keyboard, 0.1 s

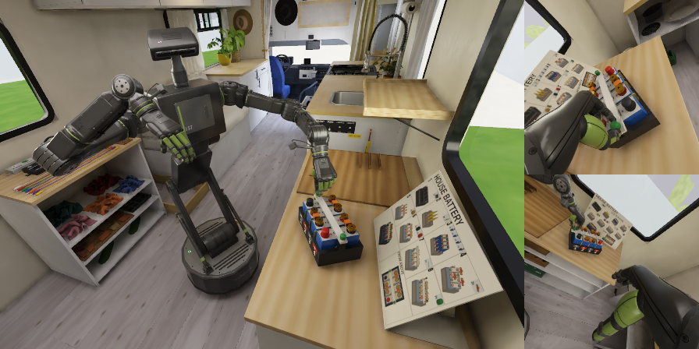R -289 344 655, 0 100 -1, 90 0 -44, 96, tips 15 -12 123, 21 106 124, 4 106 125, -13 107 122, -28 104 102. L 182 587 726, -2 100 -1, -15 1 99, 5, tips 15 -31 124, 16 -58 126, 7 -45 63, -10 -43 56, -22 -42 51. Base. Camera 726, -4 56 83, 100 7 0

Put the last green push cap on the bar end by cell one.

L> f2 x5
